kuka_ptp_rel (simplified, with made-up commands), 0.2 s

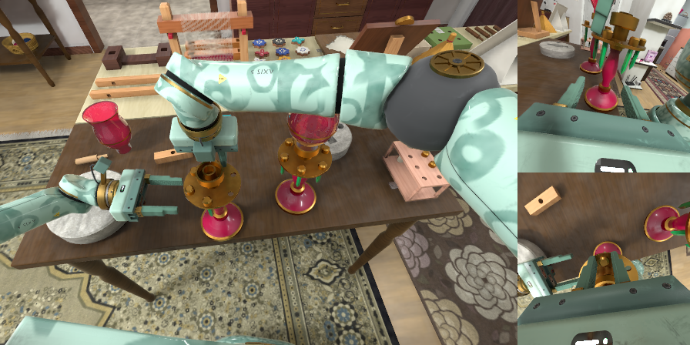R joints 96 -13 -100 70 -126 93 49, 458 142 191, 18 2 -98, 14 -99 0, 27. L joints 26 59 -52 83 -40 72 -140, 410 235 110, 16 -98 -11, -99 -17 0, 66. Torso joints 348. Base. Camera 136 9 600, 59 7 -80, 12 -99 0

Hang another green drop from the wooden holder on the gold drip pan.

R: PTP_REL {A1 1.04, A2 0.02, A3 0.48, A4 0.23, A5 0.54, A6 0.74, A7 -0.35}
L: PTP_REL {A1 -0.05, A2 0.04, A3 0.02, A4 0.07, A5 0.03, A6 -0.03, A7 -0.02}
